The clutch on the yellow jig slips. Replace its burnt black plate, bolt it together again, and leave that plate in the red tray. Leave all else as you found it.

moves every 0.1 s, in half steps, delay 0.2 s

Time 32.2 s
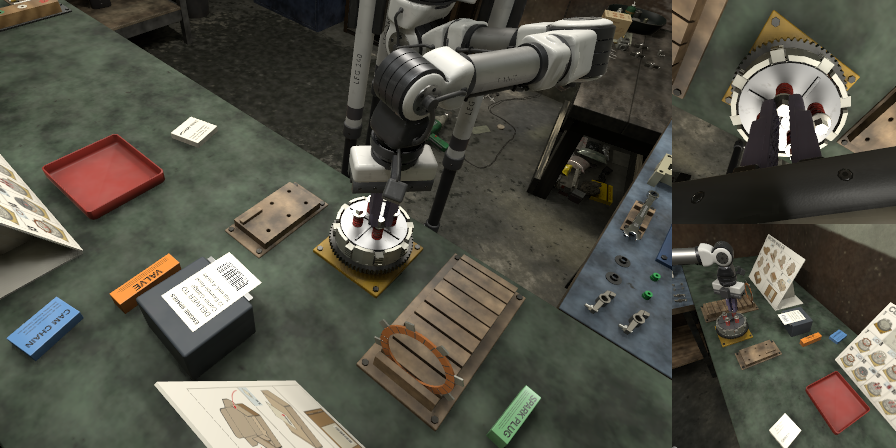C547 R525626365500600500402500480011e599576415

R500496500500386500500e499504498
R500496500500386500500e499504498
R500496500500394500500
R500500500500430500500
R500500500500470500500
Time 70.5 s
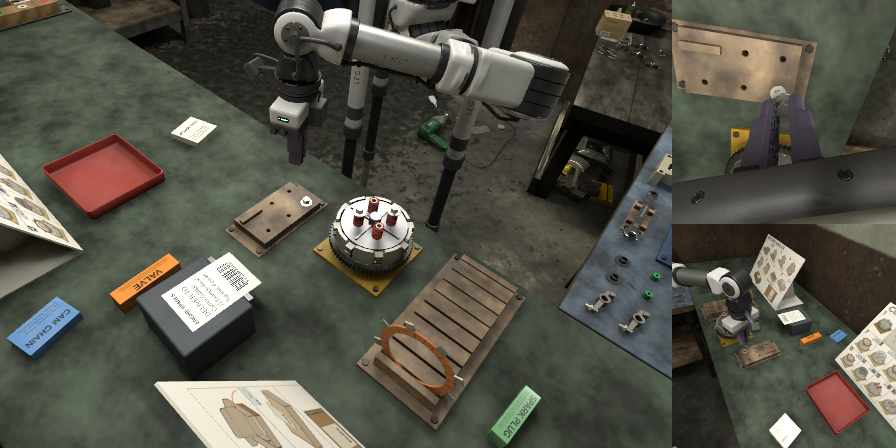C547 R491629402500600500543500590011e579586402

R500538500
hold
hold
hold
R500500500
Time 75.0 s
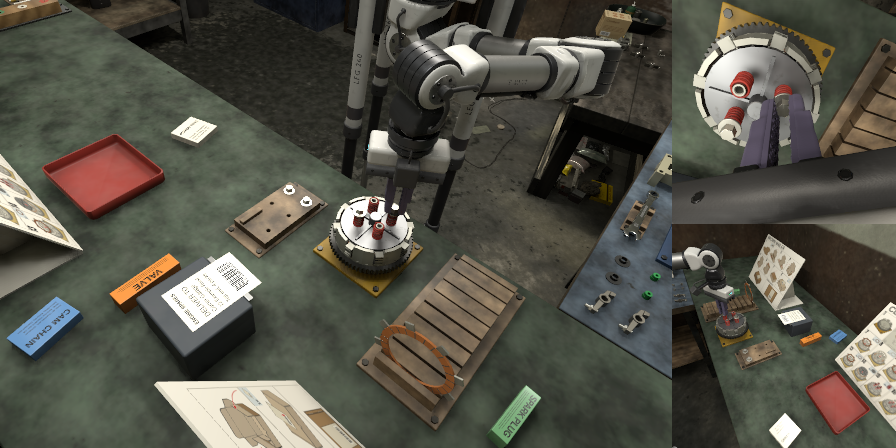C547 R532627373501600501600499495011e608584418

R500500500500382500500
R500500500500382500500e498482507
R500500500500382500500e500490504
R500500500500382500500e501498502
R500500500500382500500e501498502
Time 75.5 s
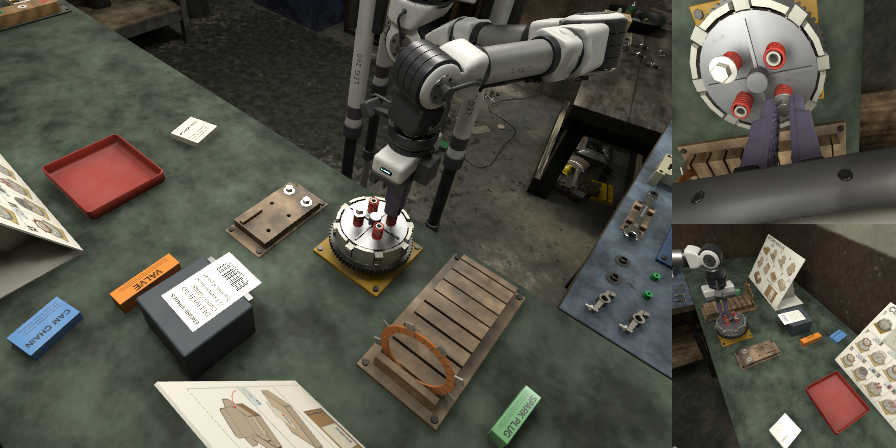C547 R532627373500600500554499584011e607576421

R500500500500382500500e501508497
R500500500500382500500e500502500
R500500500500382500500e499494503
R500500500500380500500e500500500
R500500500500380500500
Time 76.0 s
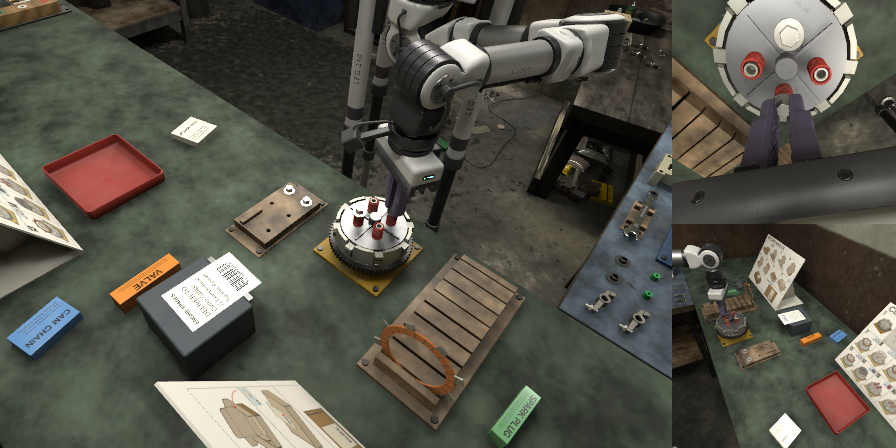C547 R532627373500600501454500589011e607576421

R500500500500382500500e499504498
R498500501499382498500e499500498
R500500500500382500500e500510494
R500500500500382500500e501496502
R500500500500382500500e500502500
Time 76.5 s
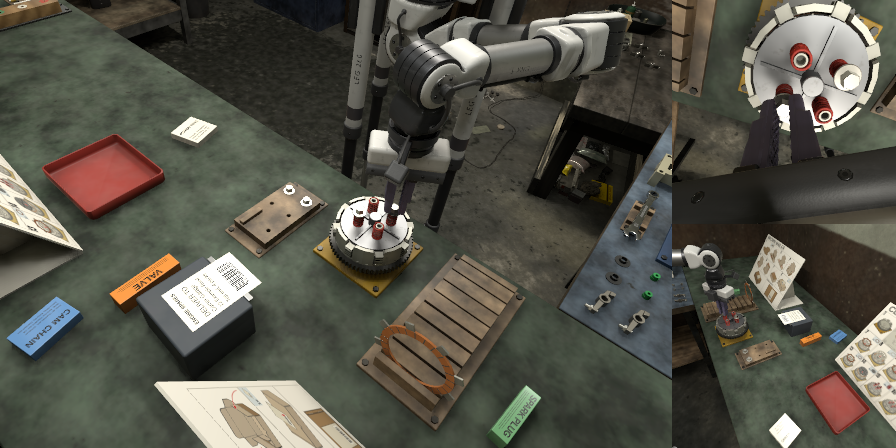C547 R532627373500600500400500503011e607575421

R498500501500382500500e498498501
R500500500500382500500e500510496
R500500500500382500500e499502498
R500500500500382500500
R498500501500388500510
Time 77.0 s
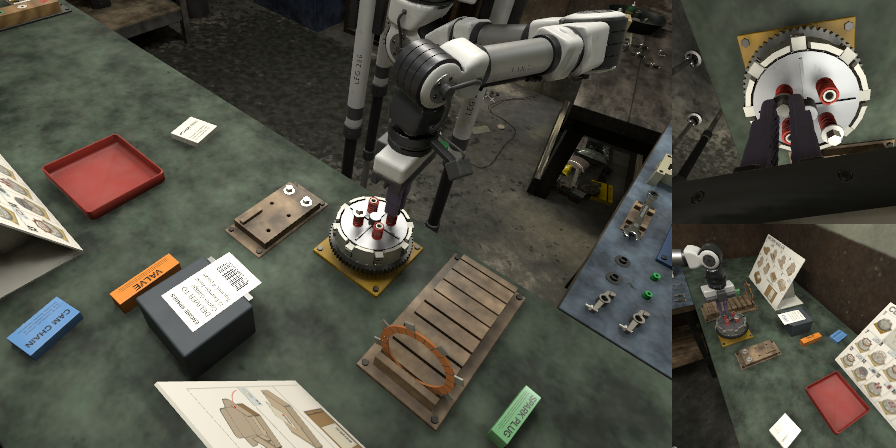C547 R532627373500600500448500415011e607576421

R498500501500426500500
R498500501500468500500
hold
hold
hold
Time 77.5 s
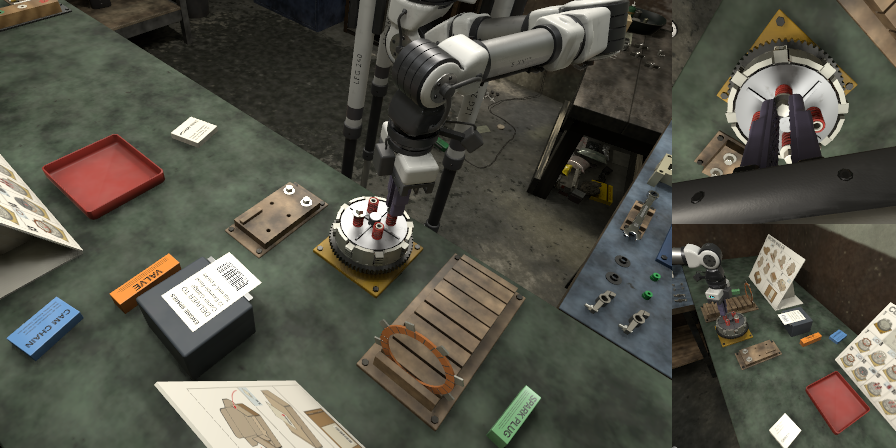C547 R532627373500600500521500402012e606571423

hold
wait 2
R502500499500548500500
R502500499500596500500e507538484
R499500498500620500500
R499500498500622500500
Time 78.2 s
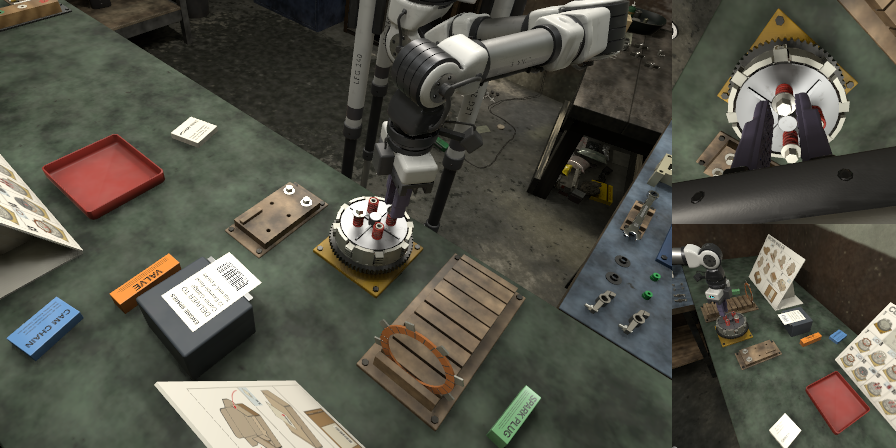C547 R532626373500600500510500400021e606572423

R500500500500622500500
R501500502500622500500
R500500500500622500500
R500502500500622500500e500516494
R500500500499620498500e499504498
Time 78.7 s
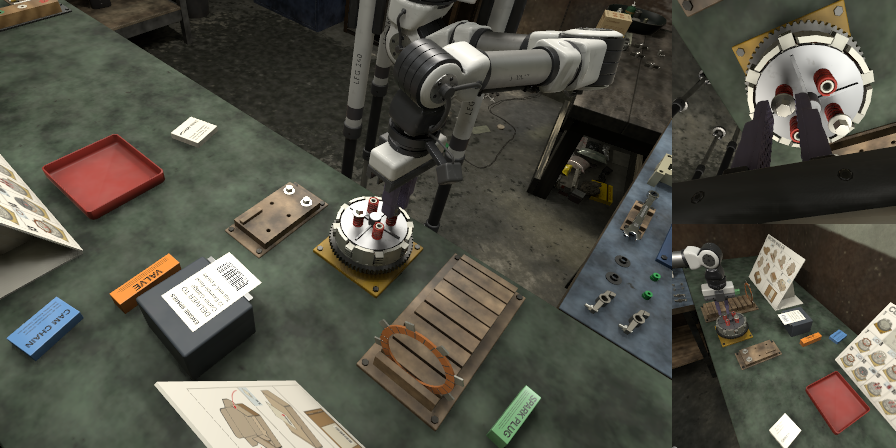C547 R532626373500600500417500445021e608582419

R500500500499620498500e499504498
R500500500500622500500e500498500
R500500500500622500500
R500500500500622500500e501496502
R500500500500622500500e501498502
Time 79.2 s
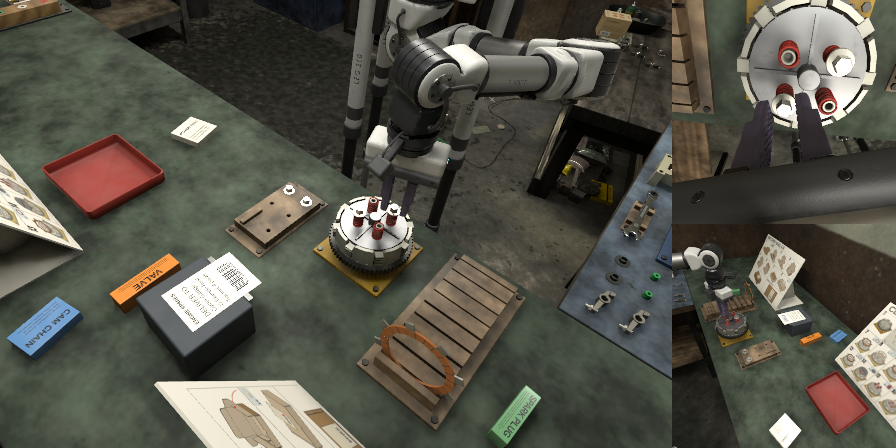C547 R532627373501600500412500548021e608585418

R500500500500622500500e500502500
R500500500500622500500e498496501
R500500500502622499500
R500498500500620500500e500498500
R500500500500620500500e501496502
